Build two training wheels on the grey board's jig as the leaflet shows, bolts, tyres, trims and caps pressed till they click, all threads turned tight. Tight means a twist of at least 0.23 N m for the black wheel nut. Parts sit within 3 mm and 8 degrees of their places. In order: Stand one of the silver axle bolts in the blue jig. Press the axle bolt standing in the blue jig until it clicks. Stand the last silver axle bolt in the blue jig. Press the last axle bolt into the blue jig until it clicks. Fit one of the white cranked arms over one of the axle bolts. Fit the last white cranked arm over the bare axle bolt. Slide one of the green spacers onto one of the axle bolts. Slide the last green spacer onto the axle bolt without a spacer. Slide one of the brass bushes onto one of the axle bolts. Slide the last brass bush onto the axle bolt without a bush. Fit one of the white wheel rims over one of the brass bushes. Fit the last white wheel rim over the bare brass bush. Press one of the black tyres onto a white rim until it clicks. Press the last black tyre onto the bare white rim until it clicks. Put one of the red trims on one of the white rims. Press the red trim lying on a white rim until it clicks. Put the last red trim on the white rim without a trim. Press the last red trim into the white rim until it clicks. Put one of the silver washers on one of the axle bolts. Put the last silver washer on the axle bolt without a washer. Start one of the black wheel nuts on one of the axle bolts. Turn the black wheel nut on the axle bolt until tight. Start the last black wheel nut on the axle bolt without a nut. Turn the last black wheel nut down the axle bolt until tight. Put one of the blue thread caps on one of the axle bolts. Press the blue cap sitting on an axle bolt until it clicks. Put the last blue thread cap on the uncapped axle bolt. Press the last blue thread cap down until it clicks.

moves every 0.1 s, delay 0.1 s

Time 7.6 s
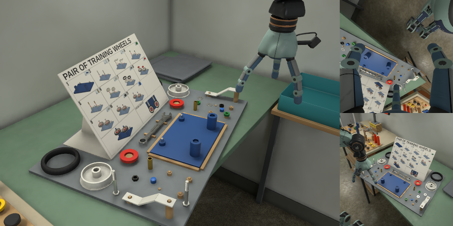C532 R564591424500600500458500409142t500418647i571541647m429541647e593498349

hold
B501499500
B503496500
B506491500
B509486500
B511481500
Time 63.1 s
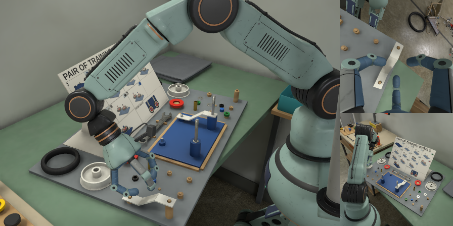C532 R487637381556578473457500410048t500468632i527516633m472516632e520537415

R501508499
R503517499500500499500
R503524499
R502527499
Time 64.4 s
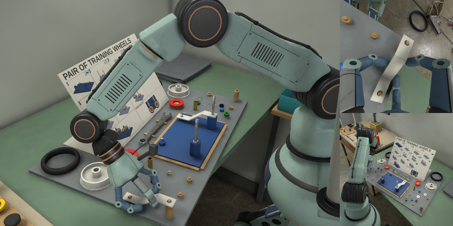C532 R488651381557578473457500410042t500471632i525514633m475515632e515545414

Rt500506500i495497500m504497500
Rt500502500m504497500
Rt500499500i500500499m504497500
Ri501500499m505497499
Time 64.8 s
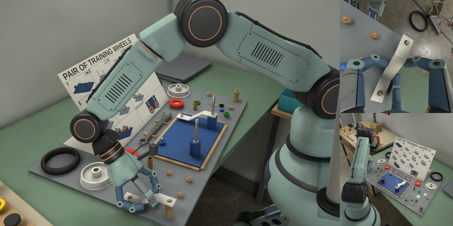C532 R488651381557578473457500410035t500474633i521513633m479513633e515545414

Rm505497499
Rt500503499i497497499m502498499
Rt500506497i493496497m503497497
Rt500507497i491495496m505496496
Ri494496497m505495496
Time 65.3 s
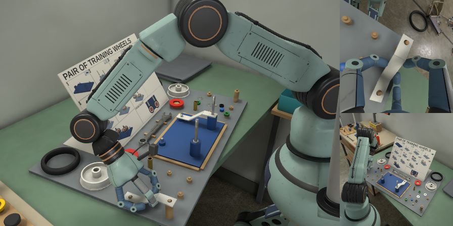C532 R488651381557578473457500410032t500473633i519512632m482511633e515545414

Rt500507497i496495498
Ri498495499
Rm503494498
hold
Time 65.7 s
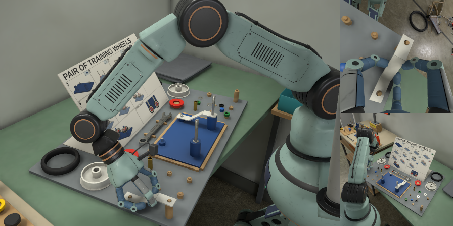C532 R488651381557578473457500410028t500474633i516511631m484511631e515545414

R500497500
R500493500
R500488501
R501483503
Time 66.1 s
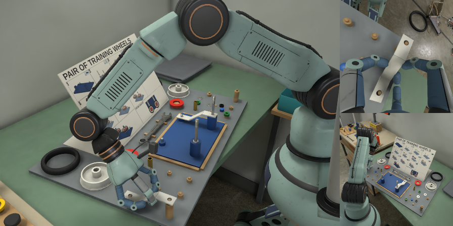C532 R488649381557578473457500410028t500474633i516511632m484511632e516544414

R504480512
R508481524i499494498m502493497
R513484535
R516483543
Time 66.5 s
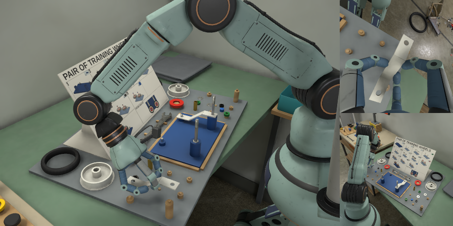C532 R491641388557578473457500410028t500473633i516511632m483510632e520538417

R516482546
R516481547
R516481546
R517481546501500500500
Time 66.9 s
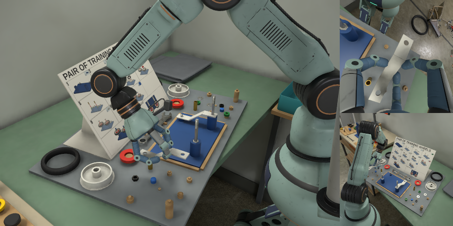C532 R498634408557578472457500410028t500473633i516510631m483510632e527529427

R517482547
R517482547
R515483543t500508496i500494498m502495498
R513485538
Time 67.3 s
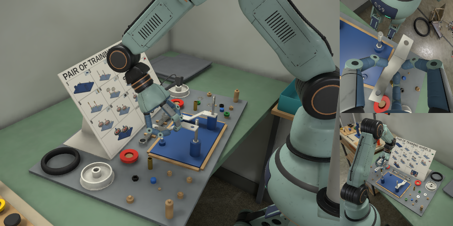C532 R505626428556578472456500410028t500473633i516510631m483510632e535522435

R509493528
R506502516t500507497i495497497m505496497
R502506506
hold
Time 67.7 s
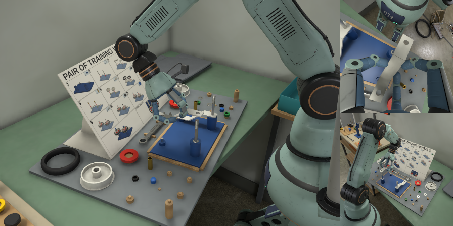C532 R509624438556578473456500410027t500473633i516510631m484511631e538520440

R500501500
R500500500
hold
hold
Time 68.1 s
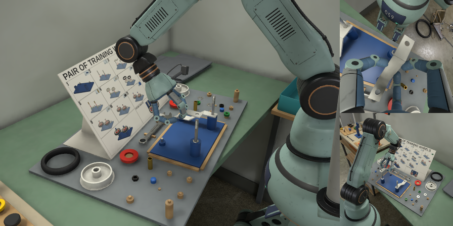C532 R508625439557578473457500410026t500473633i514511630m485510631e538520440

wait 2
R500500499501499500500i498495498
R500501499502497501500
R500502498503496501500
R500503498503496501500
